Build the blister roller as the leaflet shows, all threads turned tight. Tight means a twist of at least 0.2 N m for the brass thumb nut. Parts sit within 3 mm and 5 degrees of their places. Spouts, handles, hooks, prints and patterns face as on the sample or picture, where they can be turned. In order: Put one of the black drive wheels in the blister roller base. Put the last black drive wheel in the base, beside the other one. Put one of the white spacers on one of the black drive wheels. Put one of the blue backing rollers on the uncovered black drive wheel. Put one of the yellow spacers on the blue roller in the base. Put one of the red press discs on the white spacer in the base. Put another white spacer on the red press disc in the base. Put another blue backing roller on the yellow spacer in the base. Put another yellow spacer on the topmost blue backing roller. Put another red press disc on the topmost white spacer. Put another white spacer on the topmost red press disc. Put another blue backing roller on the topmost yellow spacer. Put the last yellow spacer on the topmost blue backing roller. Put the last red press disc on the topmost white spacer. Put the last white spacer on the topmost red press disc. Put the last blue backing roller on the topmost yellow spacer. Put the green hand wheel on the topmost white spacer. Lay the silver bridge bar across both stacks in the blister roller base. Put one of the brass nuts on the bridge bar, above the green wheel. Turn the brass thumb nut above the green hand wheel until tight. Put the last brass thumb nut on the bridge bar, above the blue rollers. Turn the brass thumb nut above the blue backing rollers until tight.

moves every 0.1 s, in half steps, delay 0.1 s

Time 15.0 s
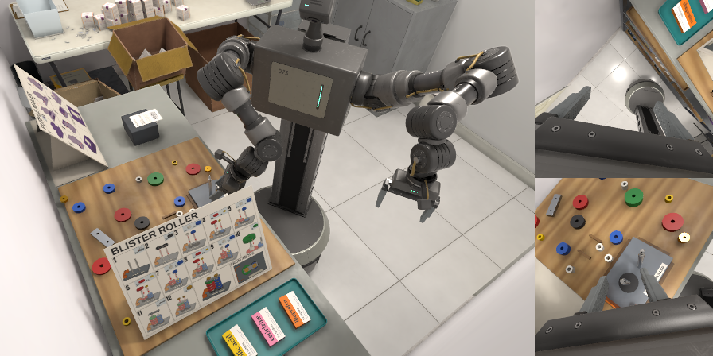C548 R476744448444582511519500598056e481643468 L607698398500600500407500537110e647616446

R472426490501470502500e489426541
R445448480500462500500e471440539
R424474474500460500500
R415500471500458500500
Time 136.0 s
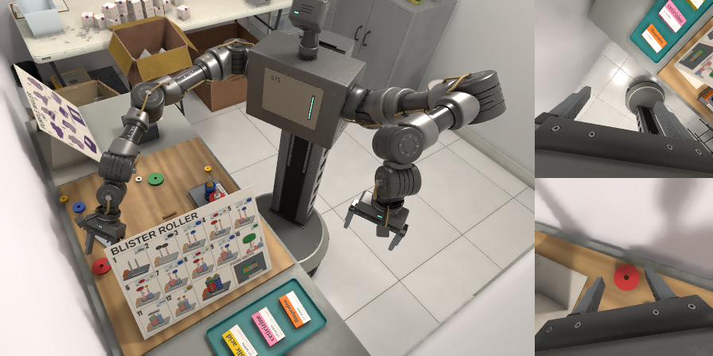C548 R394760386477582448409501541069e423683482 L582698378500600500413500550110e628617420

hold
hold
hold
hold
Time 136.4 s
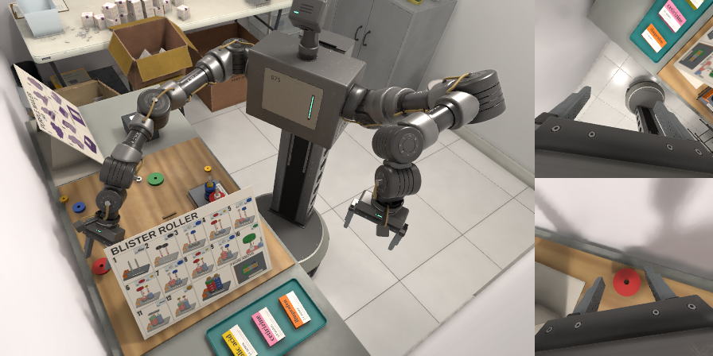C548 R393761385475582448410500543069e428686478 L582698378500600500414500550110e628617420

R500510500
R501520502500502500500
R501530502
R500532500
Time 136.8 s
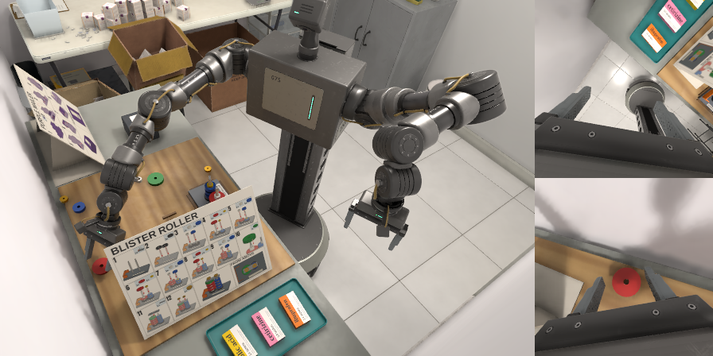C548 R393764385475582449410500544069e428688478 L582698378500600500413500550110e628617420

R500528500
R500518500
hold
hold
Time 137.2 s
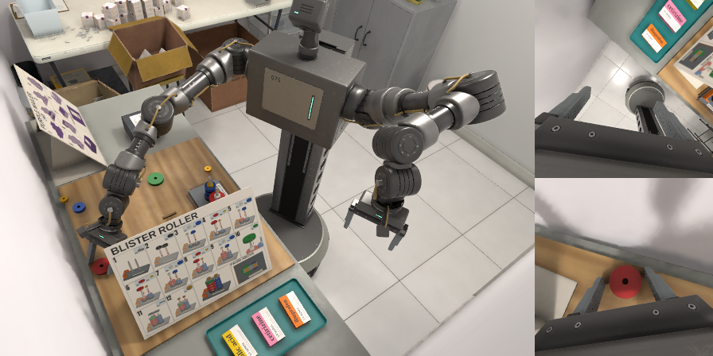C548 R393768385475582449410500544069e430692477 L582698378500600500413500550110e628617420

hold
R500500500500500500460
R500500500500500500460
R500500500500500500460
R500500500500500500460
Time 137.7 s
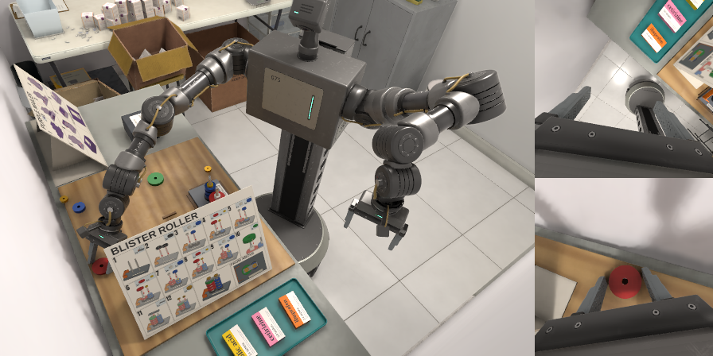C548 R393769385475582449410500544054e430692476 L582698378500600500413500550110e628617420

R500500500500500500490
R501500502500500500490
R501492502500498500490
R502480503500496500500
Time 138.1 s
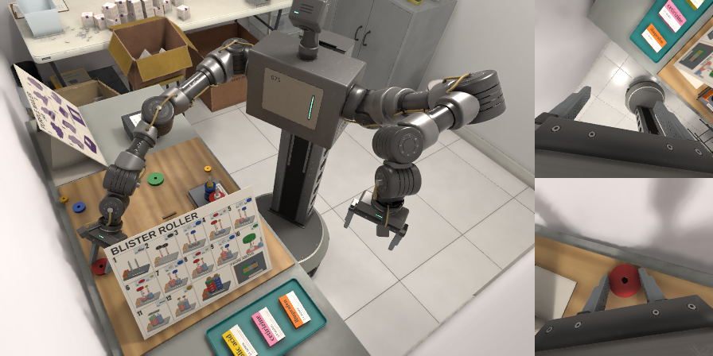C548 R393769385475582449410500544050e430692476 L582698378500600500413500550110e628617420

R516466513500490500500
R545456530500478500500
R568448546500468500500
R584446559499462498500
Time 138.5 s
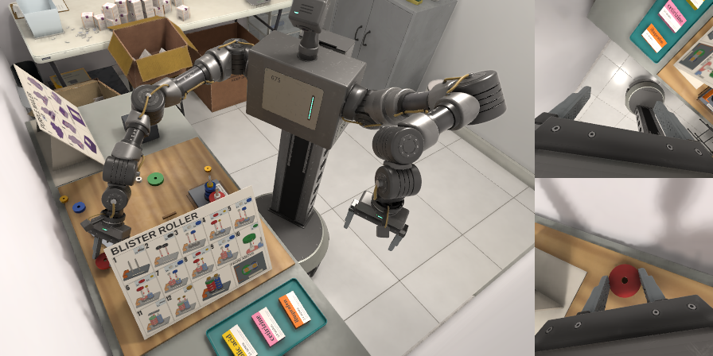C548 R399762388480582446406499535050e423686482 L582698378500600500413500550110e628617420

R593452565499460498500e440444575
R597456567501458497500e453448566
R598458566502458499500e463458559
R598460566502456499500e470468552
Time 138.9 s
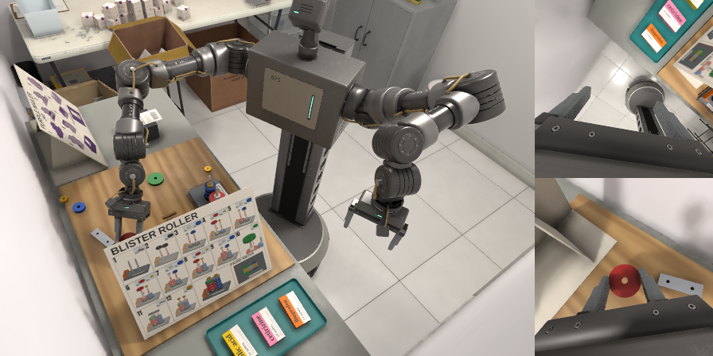C548 R416752401495582442400500508050e410675497 L582698378500600500414500550110e628617420

R598460566502458499500
R598464569502458499500
R601464569502458499500
R599468570502456499500
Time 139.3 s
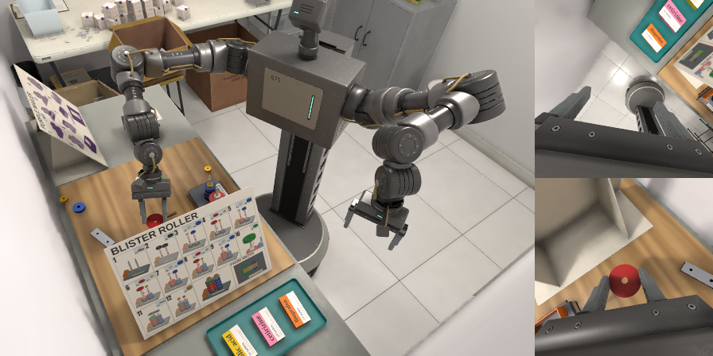C548 R435745415511582444402499480050e404668507 L582698378500600500414500550110e628617420

R600466568499456498500e492472527
R600470568499458498500e495474521
R601470569502458499500
R602472571502458499500
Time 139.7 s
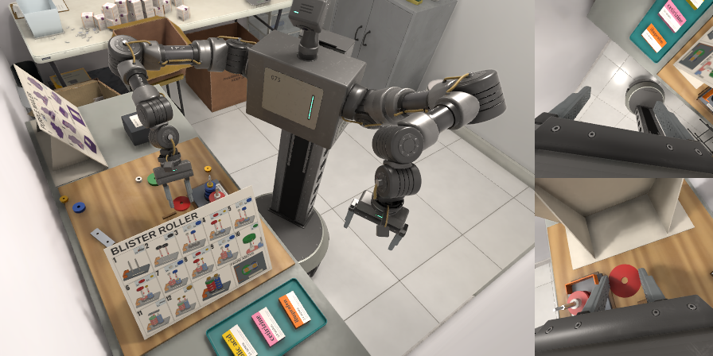C548 R455738429527582449412499453050e402663513 L582698378500600500413500550110e628616420

R599476570502458499500
R595484568502460499500
R580492557502466499500
R556504539500474500500e507496488
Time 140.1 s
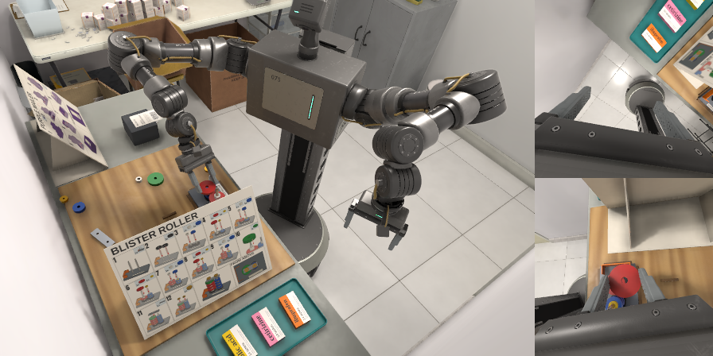C548 R474734443539582458428500431050e402660513 L582698378500600500413500550110e628616420

R532510522500484500500
hold
hold
R500500500
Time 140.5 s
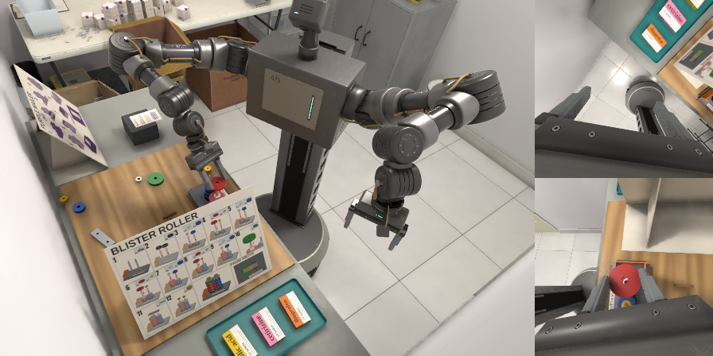C548 R479735447543582462435500424050e403660511 L582698378500600500414500550110e628617420

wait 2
R499502503
R498506504
R498512504
R498516501
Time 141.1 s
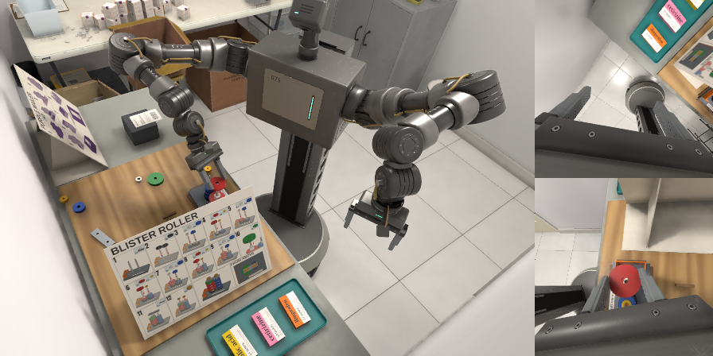C548 R479736447543582462435500424050e403661511 L582698378500600500414500550110e628617420

R500520500
R500524500
R500530500
R500534500
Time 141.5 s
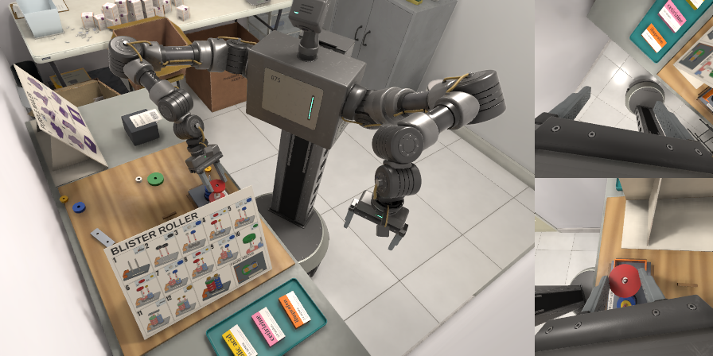C548 R479740447543582462435500424050e403664511 L582698378500600500413500550110e628617420

R500538500
R500538500
R500530500
R501522502
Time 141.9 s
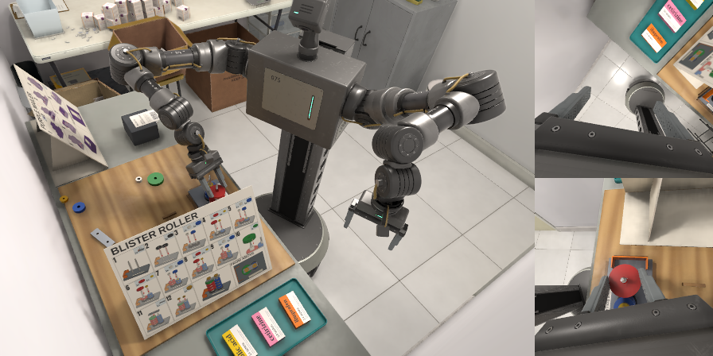C548 R479747447543582462435500424050e403669510 L582698378500600500413500550110e628617420

R501510502
hold
R500500500
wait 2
R500500500502500499512
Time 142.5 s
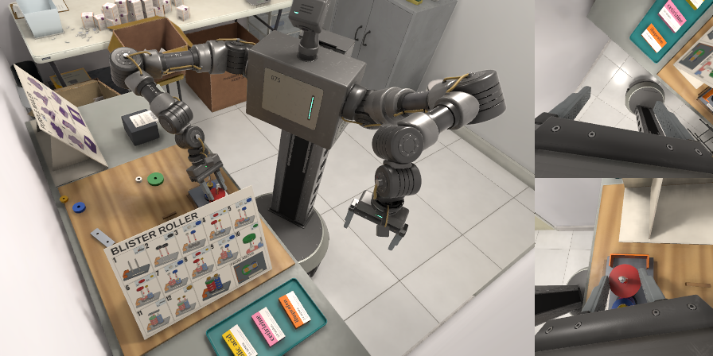C548 R479750447543582462435500424050e403672509 L582698378500600500413500550110e628617420

hold
hold
hold
R500490500
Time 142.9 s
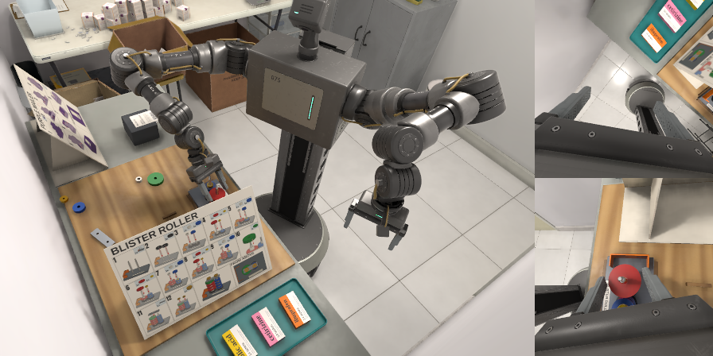C548 R479750447544582463435500424062e403672509 L582698378500600500413500550110e628617420

R500476500
R500454500e500460507
R501434502e501442512
R493432505500500500473
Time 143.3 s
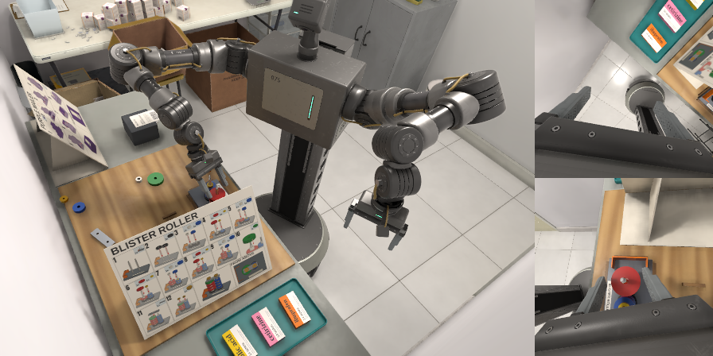C548 R479744447544582463435500424062e403668510 L582698378500600500413500550110e628617420

R477446509500498500500
R450468519500496500500
R421488530500492500500
R402502538500490500500
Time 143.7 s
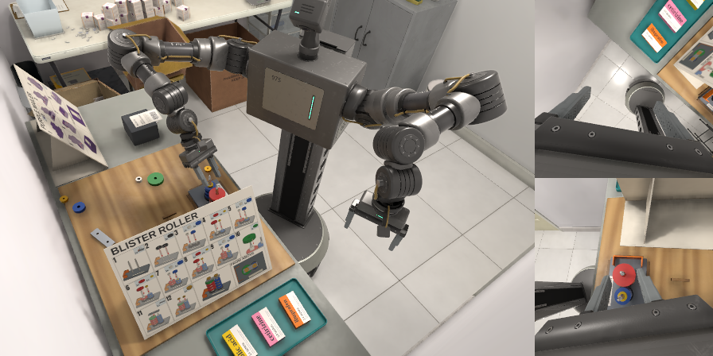C548 R475735449544582463436500424044e401660517 L582698378500600500413500550110e628617420

R393512542500490500500
R393518542500490500500e479514587
R395522541500488500500e486514575
R396524539500488500500e491512564
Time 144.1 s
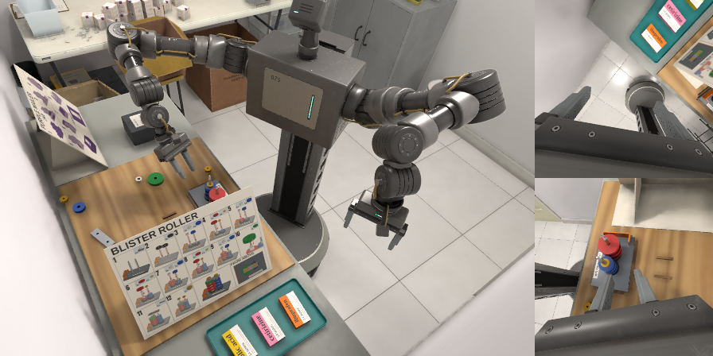C548 R454736457546582466441500419035e395664535 L582698378500600500414500550110e628616420

R395530541500490500500e494514555
R396532539500490500527
R396536539501490502500
R399542540501490502500
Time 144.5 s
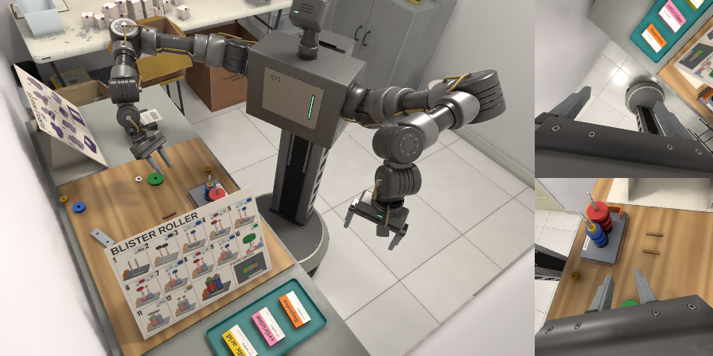C548 R430742465550581470448500415035e394666547 L582698378500600500413500550110e628616420

R402546538501490502500
R408554536500490500500
R418560532500492500500
R436560524499494503473
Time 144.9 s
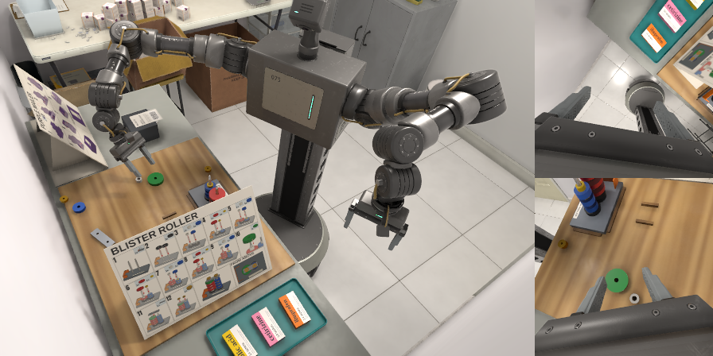C548 R411752472552581474454500411062e393670548 L582698378500600500413500550110e628616420

R463550513
R485534506501498502500
hold
hold
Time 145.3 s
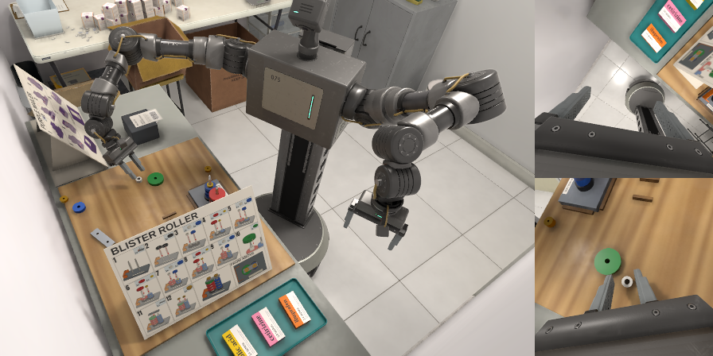C548 R404761475552582475456500410035e393673545 L582698378500600500414500550110e628616420

hold
hold
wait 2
R500510500
R499520498
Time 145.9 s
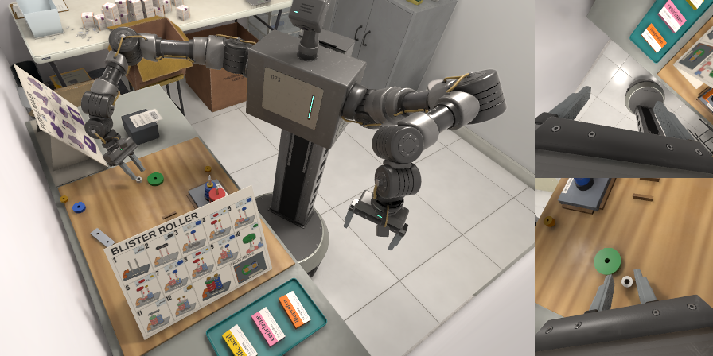C548 R404761475552582475456500410035e393674545 L582698378500600500414500550110e628616420

R499528498
R501530497
R502526499
R500518500
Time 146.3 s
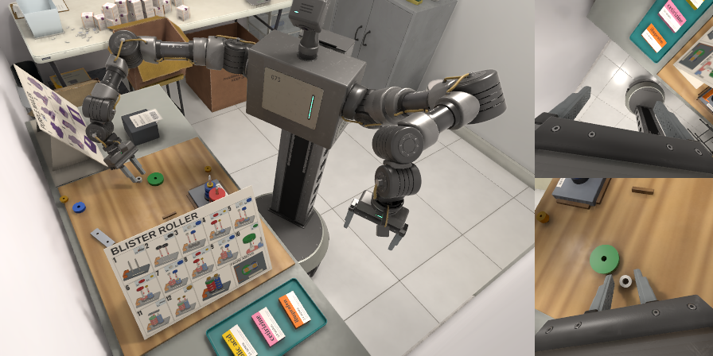C548 R404766475552582475456501410035e393676543 L582698378500600500414500550110e628616420

hold
hold
R501500502
R500500500500500500464
R500500500
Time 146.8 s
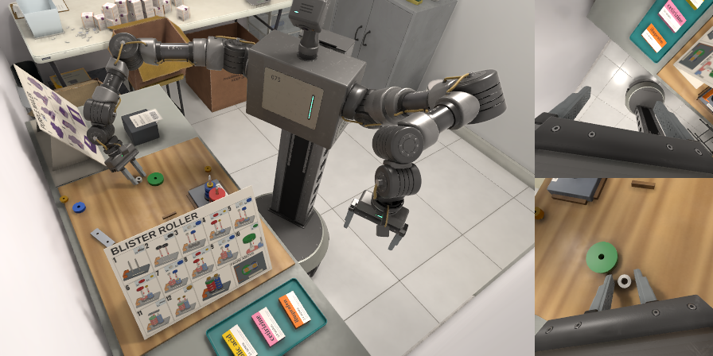C548 R404768475552582475456500410035e393677543 L582698378500600500414500550110e628616420

hold
hold
hold
hold
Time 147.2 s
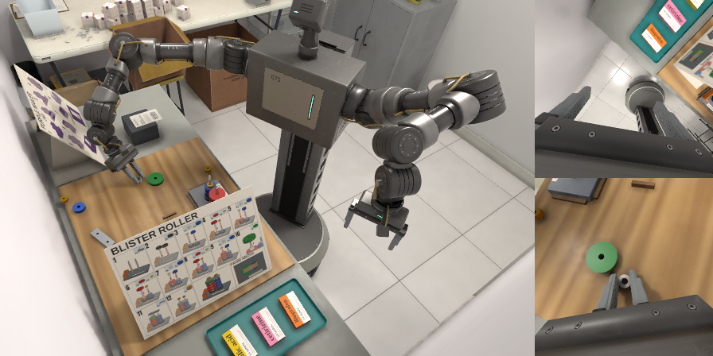C548 R404768475552582475456500410020e393677543 L582698378500600500413500550110e628616420

R502494499
R503482501
R515466494
R537454487
R562448477e500474510
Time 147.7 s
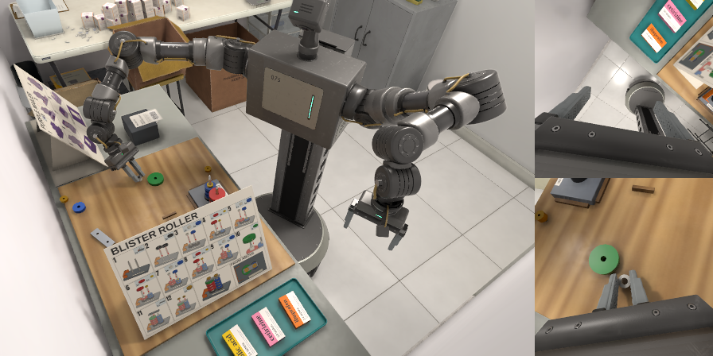C548 R404766475552582475456500410020e393676544 L582698378500600500413500550110e628616420

R581444469e501474504
R588446466e501476497
R592448464e500480490
R594454465e503482479
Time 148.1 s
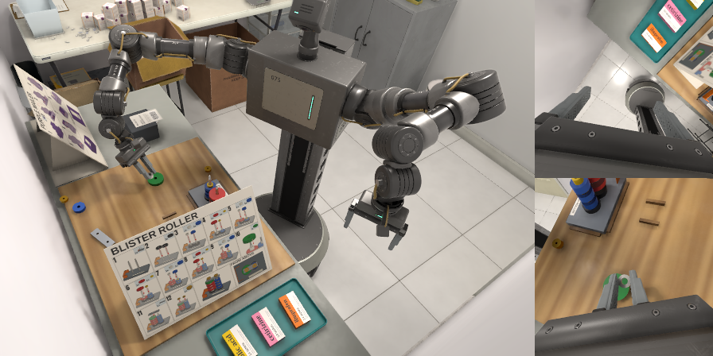C548 R419755469551582475456500410020e393671545 L582698378500600500413500550110e628617420

R594456465
R596456463
R596458463
R597460465
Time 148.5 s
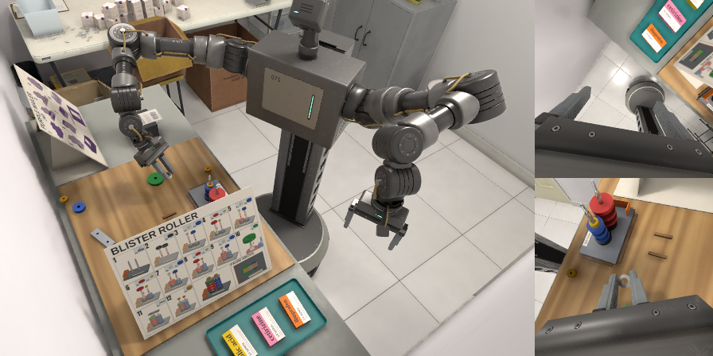C548 R438746462551582475456500410020e394668539 L582698378500600500413500550110e628616420

R597462465
R596464463e516474438
R599466461
R598472462
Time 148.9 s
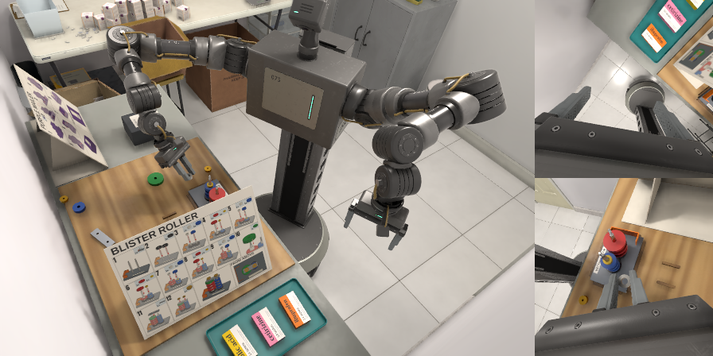C548 R457738455551582475456500410020e397664528 L582698378500600500413500550110e628616420

R593478466
R576490473
R552502481
R527508489
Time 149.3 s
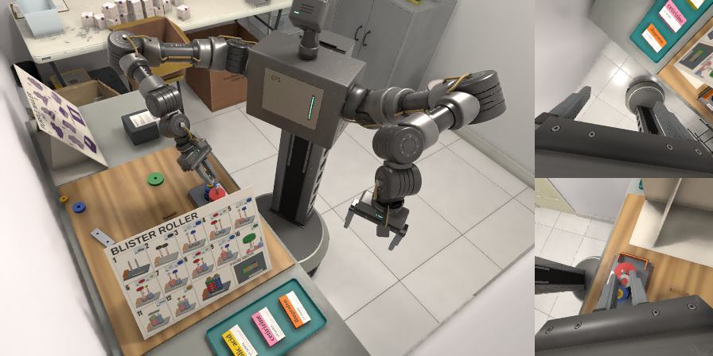C548 R476734449551582475456500410020e402661514 L582698378500600500413500550110e628617420

R509506496
hold
hold
hold
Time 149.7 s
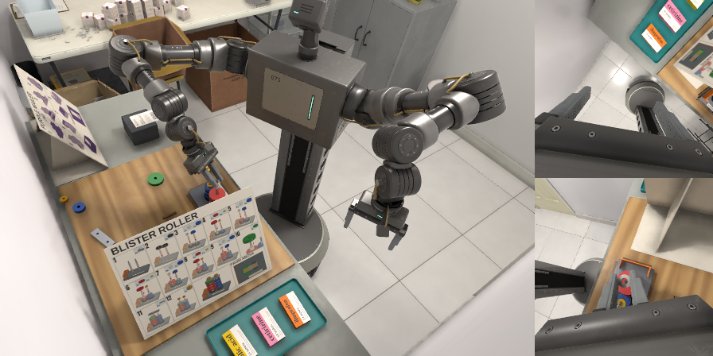C548 R479735447552582475456500410020e404662510 L582698378500600500414500550110e628617420

R501504502
R499510503
R498516501
R498520501
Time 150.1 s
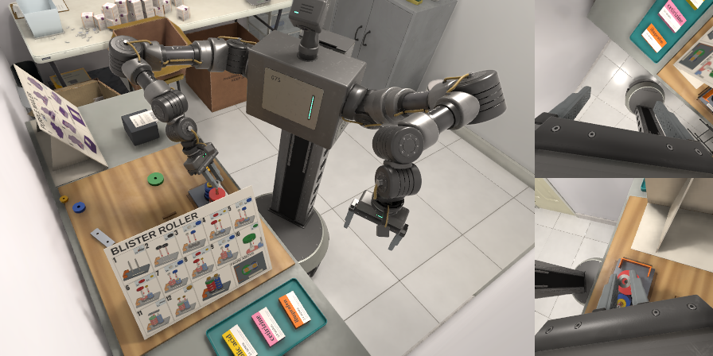C548 R479736447552582475456500410020e403662510 L582698378500600500413500550110e628617420

R500526500
R500530500e499512496
R500534500
R500536500
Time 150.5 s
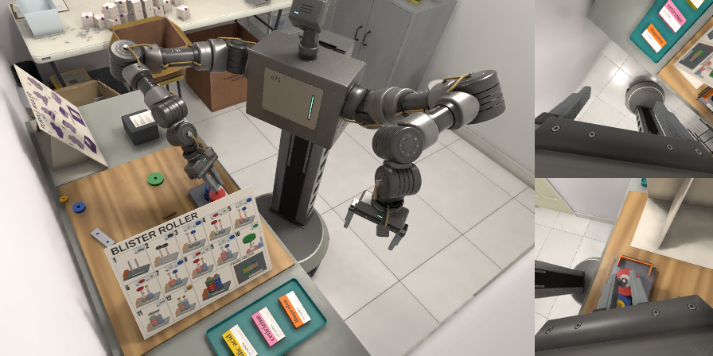C548 R479742447552582475456500410020e403665509 L582698378500600500414500550110e628617420

R501532502
R500524500
hold
R500504500
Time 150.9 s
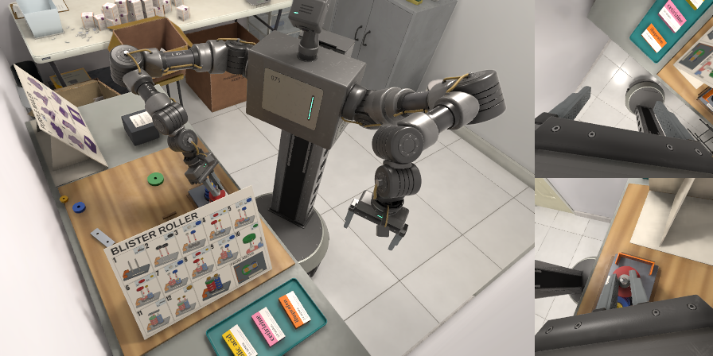C548 R479747447552582475456500410020e403669508 L582698378500600500413500550110e628617420

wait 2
R498500501498500501510
R498500501500500500509
R500500500500500500500
hold
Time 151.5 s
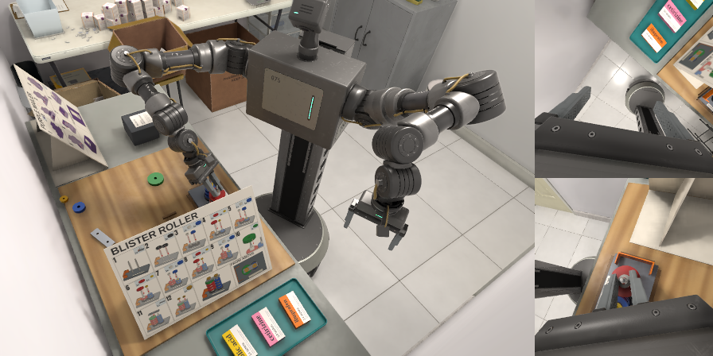C548 R479748447551582475456500410025e403670508 L582698378500600500414500550110e628617420

R500490500
R500474500
R500454500
R501440502
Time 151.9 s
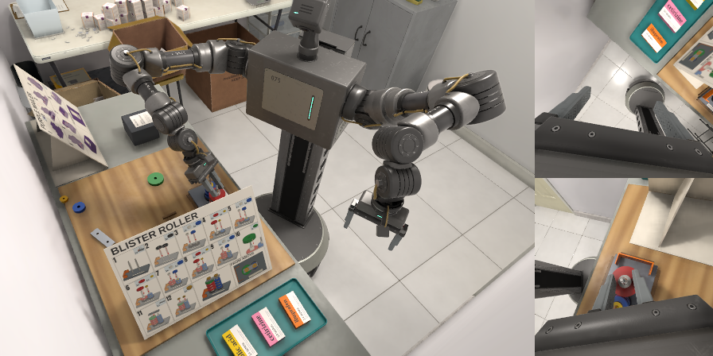C548 R479746447552582475456500410029e403668509 L582698378500600500413500550110e628617420

R484442501500506500525
R454460497500514500500
R422484495500524500500
R393500493500532500500e476502565
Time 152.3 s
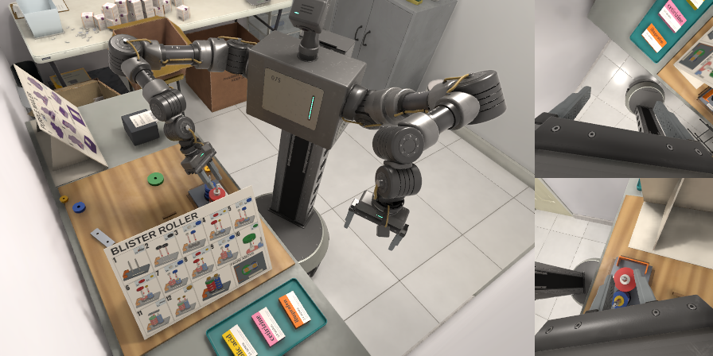C548 R477736447551582473454500411034e402662513 L582698378500600500414500550110e628617420

R379510493500538500500e475508570
R376514493500538500500e477512569
R376518493500538500500e481516564
R376520493500540500500
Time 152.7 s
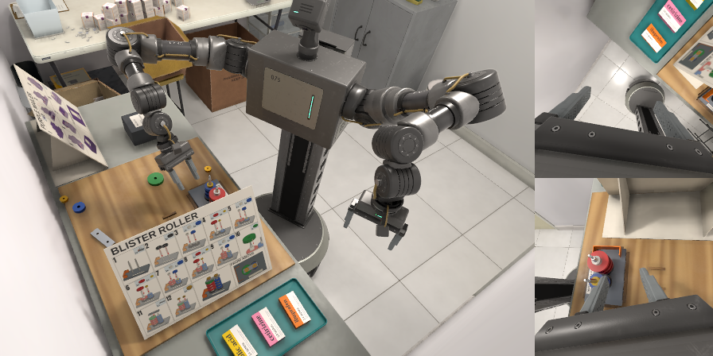C548 R453736445543582461433500426054e397664527 L582698378500600500414500550110e628616420

R375522491500540500475
R375524494500540500500
R375526494501538502500
R375524494501540502500
